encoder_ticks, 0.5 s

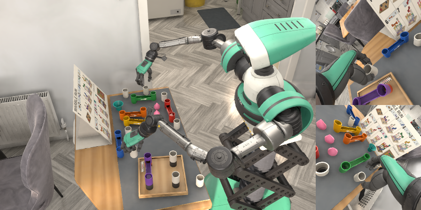R joints 46 82 -51 65 124 -55 -65, 477 -576 824, 0 0 -100, 86 51 0, 46, tips 15 16 124, 24 77 125, 6 77 125, -10 40 66, -21 39 59. L joints 79 19 -78 80 41 -68 54, 619 -11 863, 1 -1 -100, -99 17 -1, 27, tips 15 -24 124, 24 -65 125, 6 -67 125, -10 -41 57, -21 -41 52. Torso joints 225. Base. Camera 647 967 1942, -12 -76 -64, -98 19 -4
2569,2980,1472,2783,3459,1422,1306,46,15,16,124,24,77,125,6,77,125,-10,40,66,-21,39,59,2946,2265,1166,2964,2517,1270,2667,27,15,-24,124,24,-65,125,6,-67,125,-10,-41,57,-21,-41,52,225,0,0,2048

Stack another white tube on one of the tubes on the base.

2570,2979,1472,2782,3458,1422,1307,46,15,16,124,24,77,125,6,77,125,-10,40,66,-21,39,59,2959,2353,1186,3169,2534,1157,2730,12,18,-50,116,22,-52,121,6,-55,120,-10,-42,57,-22,-42,51,225,0,0,2048
